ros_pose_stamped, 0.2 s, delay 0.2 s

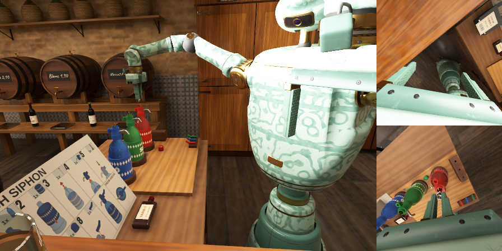R 367 -678 313, 0 0 -100, -86 -51 0, 11. L 465 281 409, 0 0 -100, 0 -100 0, 110. Base. Camera 775 401 531, -52 -79 -33, -83 56 -4
right_pose: {position: {x: 0.3673, y: -0.6776, z: 0.3129}, orientation: {x: -0.869, y: 0.495, z: 0.002, w: 0.001}}
right_gripper: {position: 0.0112}
left_pose: {position: {x: 0.4647, y: 0.2814, z: 0.4089}, orientation: {x: -1.000, y: 0.000, z: -0.002, w: 0.001}}
left_gripper: {position: 0.1100}
base: {forward: 0.0000, left: 0.0000, turn_left: 0.000}

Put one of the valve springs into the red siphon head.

right_pose: {position: {x: 0.3662, y: -0.6773, z: 0.3096}, orientation: {x: -0.870, y: 0.494, z: 0.002, w: 0.000}}
right_gripper: {position: 0.0002}
left_pose: {position: {x: 0.4645, y: 0.2818, z: 0.4089}, orientation: {x: -1.000, y: 0.000, z: -0.002, w: 0.001}}
